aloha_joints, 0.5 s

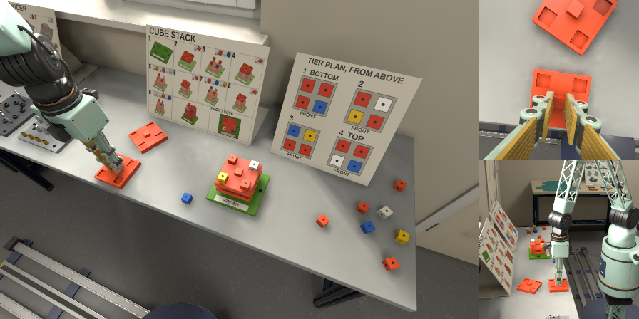R joints -36 30 132 -1 18 37, 473 321 44, 0 -1 -100, -1 -100 1, 19. Torso joints 28. Camera 247 -213 619, 53 26 -81, 38 -92 -4
[-0.630, 0.523, 2.311, -0.011, 0.312, 0.652, 0.11, 0.028]

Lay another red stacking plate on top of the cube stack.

[-0.602, 0.471, 2.310, -0.009, 0.364, 0.623, 0.06, 0.028]
